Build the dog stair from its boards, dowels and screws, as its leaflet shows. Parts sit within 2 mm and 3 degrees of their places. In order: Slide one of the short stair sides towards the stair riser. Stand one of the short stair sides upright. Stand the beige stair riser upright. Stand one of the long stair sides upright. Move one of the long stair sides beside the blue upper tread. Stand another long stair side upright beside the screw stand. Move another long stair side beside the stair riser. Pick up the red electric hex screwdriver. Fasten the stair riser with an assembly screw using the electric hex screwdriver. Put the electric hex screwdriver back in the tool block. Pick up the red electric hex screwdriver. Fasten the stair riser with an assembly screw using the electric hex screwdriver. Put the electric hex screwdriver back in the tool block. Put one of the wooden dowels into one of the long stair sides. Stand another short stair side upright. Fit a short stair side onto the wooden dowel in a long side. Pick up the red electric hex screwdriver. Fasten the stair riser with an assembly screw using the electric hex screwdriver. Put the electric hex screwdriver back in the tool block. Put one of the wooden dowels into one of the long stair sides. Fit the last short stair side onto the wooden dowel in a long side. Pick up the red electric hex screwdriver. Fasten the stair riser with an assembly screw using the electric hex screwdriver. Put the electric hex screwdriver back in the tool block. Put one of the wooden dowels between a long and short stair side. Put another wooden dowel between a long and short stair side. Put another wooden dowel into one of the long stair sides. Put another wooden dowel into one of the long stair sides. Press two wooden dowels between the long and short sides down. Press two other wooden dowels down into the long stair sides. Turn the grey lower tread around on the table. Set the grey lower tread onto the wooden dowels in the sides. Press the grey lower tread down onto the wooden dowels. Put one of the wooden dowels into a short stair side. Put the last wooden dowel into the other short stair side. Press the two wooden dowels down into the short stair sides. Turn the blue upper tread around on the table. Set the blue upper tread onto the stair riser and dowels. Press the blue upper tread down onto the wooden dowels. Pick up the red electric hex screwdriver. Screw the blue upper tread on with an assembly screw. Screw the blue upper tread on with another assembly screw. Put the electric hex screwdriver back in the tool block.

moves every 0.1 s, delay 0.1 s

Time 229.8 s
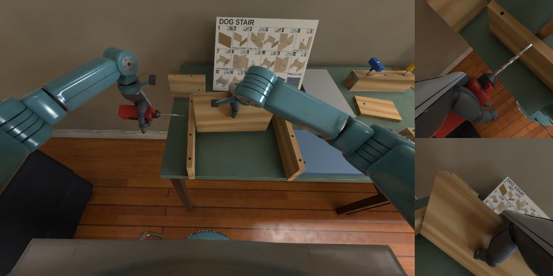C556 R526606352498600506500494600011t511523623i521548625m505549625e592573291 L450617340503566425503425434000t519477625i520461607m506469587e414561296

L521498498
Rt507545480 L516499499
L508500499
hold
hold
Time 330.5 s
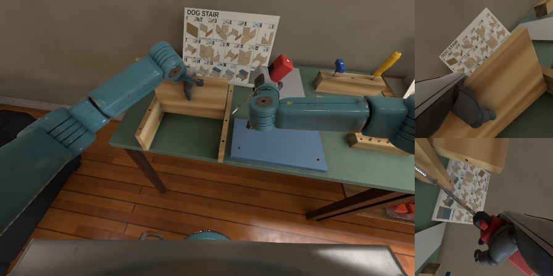C556 R560587368573538557455465582000t510523623i520540608m506530586e601555295 L489607373501600503479503402011t516478624i521451625m505451625e430570298

R503502498499502503500
R507505497498504506500
R510508496498506509500
R511511495497507511500
R511513495497507513500
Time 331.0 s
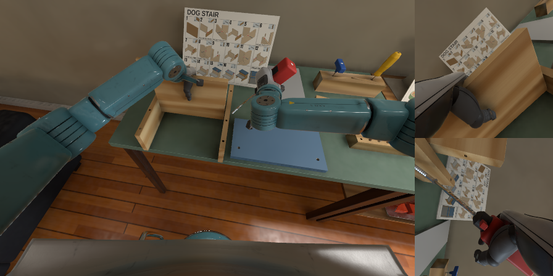C556 R563590367572546551464463585000t510523623i520540608m506530586e602556294 L489607374501600503479503402011t516478624i521451625m505451625e430570298

R511514495496507513500
R510515495496507513500
R509514495496507512500
R507514495496507511500
R506514496495506511500e502502498
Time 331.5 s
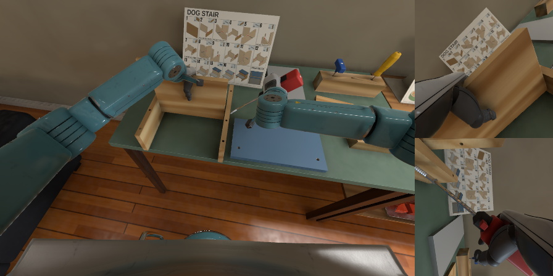C556 R568599364566564539483463591000t510523623i520540608m506530586e605560291 L489607374501600503479503402011t516478624i521451625m505451625e430570298

R506514496494506511500 Li496530481
R506514495493507511500
R506516494492508512500
R506518494491508514500
R506518494491507514500
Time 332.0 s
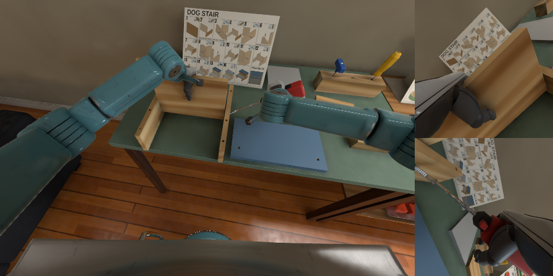C556 R571608361555580522502472596000t511524623i520540608m506530586e606562289 L489607373501600503479503402011t516478624i521451625m505451625e430570298

R505518494490507514500
R503518494490507514500
R503517495490506513500
R502511496494503509500
hold
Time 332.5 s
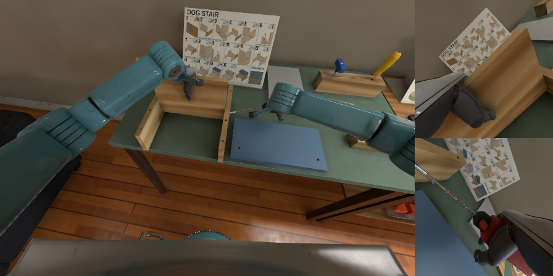C556 R573618358536593501518492598000t510524623i520540608m506530586e607565287 L489607373501600503479503402011t516478624i521451625m505451625e430570298

hold
hold
R499500499499501501500
R499502499497501502500
R499503498495501504500
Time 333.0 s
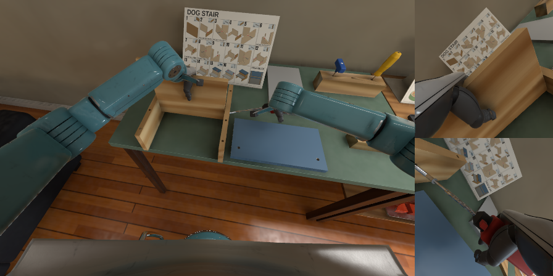C556 R572619357534594500519494598000t510524623i520540608m506530586e608565286 L489607373501600503479503402011t516478624i521451625m505451625e430570298

R500503498495502504500
R500504498495502504500
R499504498495502504500
R499504498495501504500e500497502
R499504498495501504500
